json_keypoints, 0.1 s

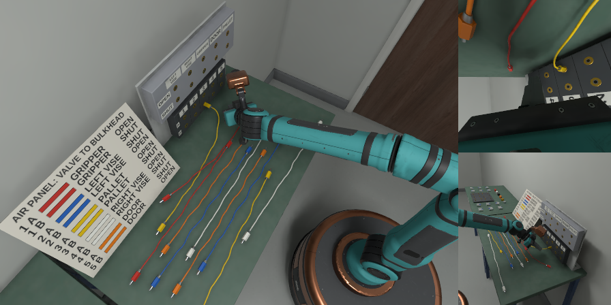R 815 -7 78, 70 -40 -59, 50 87 0, 0. Camera 429 518 897, 29 -39 -87, -78 -62 2
{"arm": {"points": [731.6, 41.4, 149.7, 810.1, -15.5, 78.4, 820.1, 1.8, 78.4]}}

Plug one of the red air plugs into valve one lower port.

{"arm": {"points": [738.0, 29.8, 147.6, 805.7, -41.8, 75.9, 829.7, -6.1, 75.8]}}
